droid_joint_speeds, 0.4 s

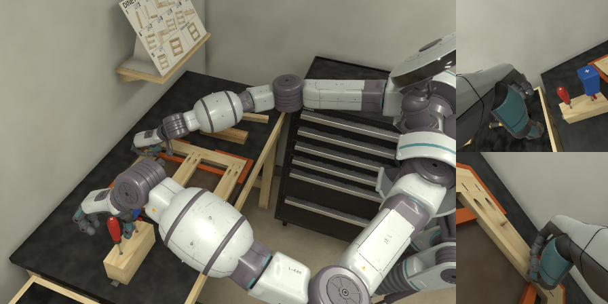R joints 106 2 -93 43 42 -50 42, 1036 74 32, 21 -24 -95, 95 26 15, 0, tips 23 45 132, 28 67 135, 9 56 79. L joints 124 75 -82 84 79 -70 18, 773 626 333, 2 0 -100, -99 -15 -2, 70, tips 21 -12 153, 30 -103 155, 6 -103 154. Torso joints 443. Base. Camera 283 1099 1154, 27 -70 -66, -92 -38 3

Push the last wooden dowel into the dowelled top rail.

[-0.04, -0.04, 0.01, -0.08, -0.01, 0.05, -0.02, 1.00, 0.000, 0.000, 0.000, 0.000, 0.000, 0.000, 0.000, 0.000, 0.000, 0.00, -0.01, 0.00, -0.01, 0.00, 0.00, 0.00, 0.41, 0.000, 0.000, 0.000, 0.000, 0.000, 0.000, 0.000, 0.000, 0.000, -0.001, 0.000, 0.000, 0.000]
